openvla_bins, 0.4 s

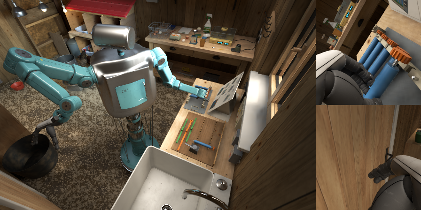R -500 177 724, -12 99 12, -98 -13 16, 96, tips 15 -12 123, 21 106 124, 4 106 125. L 381 -79 1558, -15 47 87, -40 77 -49, 17, tips 15 -31 124, 24 -63 125, 6 -62 125. Base. Camera 1139, -2 -69 -72

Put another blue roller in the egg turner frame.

128 128 128 128 128 128 255 128 128 128 128 128 128 128 128 128 129 132 134 129 130 130 6 127 127 128 128 128 128 128 127 129 128 128 128
